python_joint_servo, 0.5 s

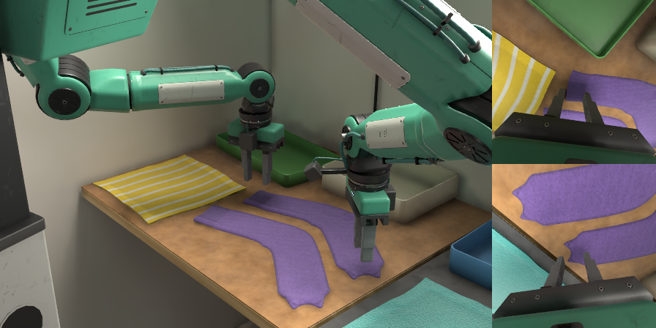R joints 20 54 -64 103 -136 67 -82, 397 -319 53, 0 0 -100, 76 65 0, 36. L joints 23 0 -43 72 16 -88 47, 528 -1 54, 0 -1 -100, 12 -99 1, 35. Torso joints 822. Base. Camera -484 -729 639, 73 55 -41, 59 -81 -2
right.servo_j([0.353, 0.938, -1.112, 1.796, -2.366, 1.174, -1.423])
right.gripper.move(0.036)
left.servo_j([0.403, 0.004, -0.750, 1.253, 0.285, -1.542, 0.821])
left.gripper.move(0.035)
torso.move(0.822)
base.move(0.000, 0.000, 0.000)

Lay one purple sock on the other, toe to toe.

right.servo_j([0.343, 0.876, -1.131, 1.669, -2.387, 1.105, -1.461])
left.servo_j([0.405, -0.021, -0.755, 1.113, 0.273, -1.422, 0.798])
